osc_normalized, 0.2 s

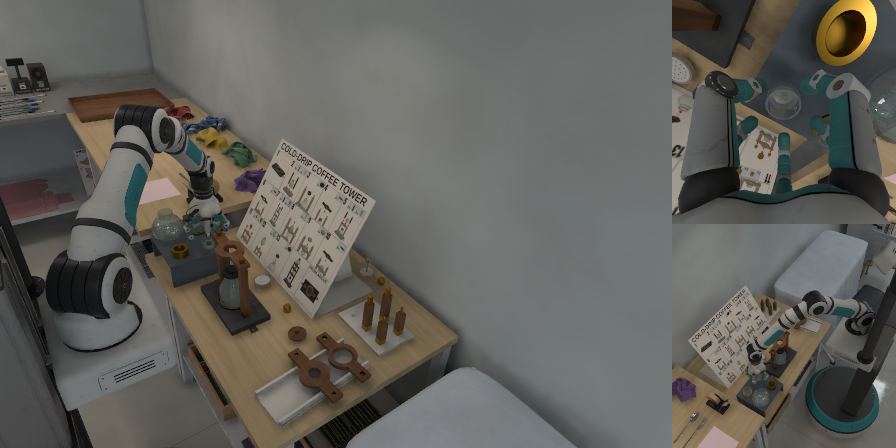R 452 495 136, 0 0 -100, 30 95 0, 73, tips 0 -45 147, 42 -14 147, 26 36 147, -26 36 147, -42 -14 147. Base. Camera 35 -762 1012, 51 67 -54, 82 -57 6

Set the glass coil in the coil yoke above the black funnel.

[0.002, -0.003, -0.046, 0.000, 0.000, 0.000, 0.21, 0.000, 0.019, 0.000, -0.019, 0.006, 0.000, -0.013, -0.013, 0.000, 0.006, -0.019, 0.000, 0.019, 0.006, 0.000, 0.000, 0.000, 0.000]
